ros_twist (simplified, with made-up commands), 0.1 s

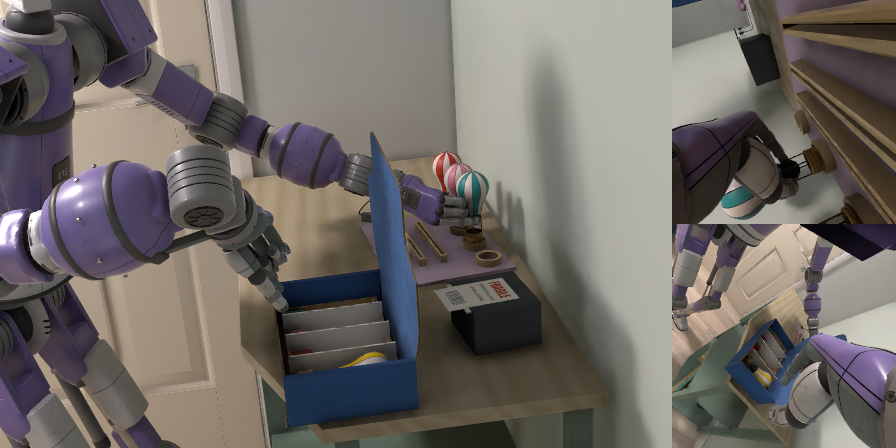R 508 -301 271, 38 17 -91, -41 91 0, 18, tips 15 24 125, 15 70 126, 6 43 74, -10 40 66. L 619 416 70, 83 46 -32, -49 87 0, 11, tips 15 -28 124, 16 -64 125, 7 -44 64, -10 -42 57. Base. Camera 928 -1326 815, -29 88 -39, 96 28 -9

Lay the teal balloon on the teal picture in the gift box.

right_twist: {linear: {x: 0.000, y: 0.000, z: 0.000}, angular: {x: 0.00, y: 0.00, z: 0.00}}
right_gripper: {position: 0.017}
right_thumb: {thumb_x: 0.000, thumb_y: 0.000, thumb_z: 0.000}
right_index: {index_x: 0.000, index_y: 0.000, index_z: 0.000}
right_middle: {middle_x: 0.000, middle_y: 0.000, middle_z: 0.000}
right_ring: {ring_x: 0.000, ring_y: 0.000, ring_z: 0.000}
left_twist: {linear: {x: -0.034, y: -0.037, z: 0.087}, angular: {x: -0.09, y: 0.08, z: 0.04}}
left_gripper: {position: 0.000}
left_thumb: {thumb_x: 0.000, thumb_y: 0.000, thumb_z: 0.000}
left_index: {index_x: 0.000, index_y: 0.000, index_z: 0.000}
left_middle: {middle_x: 0.000, middle_y: 0.000, middle_z: 0.000}
left_ring: {ring_x: 0.000, ring_y: 0.000, ring_z: 0.000}
cmd_vel: {linear: {x: 0.000, y: 0.000}, angular: {z: 0.00}}
